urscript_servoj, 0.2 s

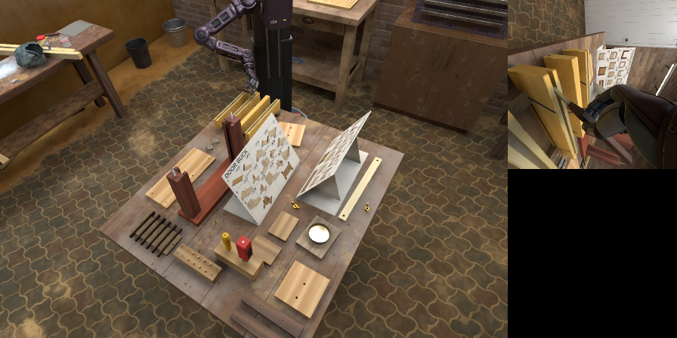R joints 49 70 -102 134 -24 -67 41, 397 -241 130, 55 -53 -64, 70 72 1, 9, tips 13 29 104, 20 51 105, 5 51 105, -8 35 48, -16 30 49. Torso joints 742. Base. Camera 1883 -404 1232, -64 6 -77, 18 98 -8
servoj([0.8548, 1.2207, -1.7854, 2.3445, -0.4229, -1.1721, 0.7226])
rq_move(226)
set_thumb([0.013, 0.029, 0.104])
set_index([0.020, 0.051, 0.105])
set_middle([0.005, 0.051, 0.105])
set_ring([-0.008, 0.035, 0.048])
set_little([-0.016, 0.030, 0.049])
set_torso([0.742])
set_base([0.000, 0.000, 0.0000])

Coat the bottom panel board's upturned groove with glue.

servoj([0.8543, 1.2269, -1.7818, 2.3142, -0.4272, -1.1381, 0.7347])
rq_move(255)
set_thumb([0.015, 0.045, 0.098])
set_index([0.019, 0.043, 0.102])
set_middle([0.005, 0.043, 0.102])
set_little([-0.015, 0.030, 0.049])
set_base([0.000, 0.000, 0.0001])
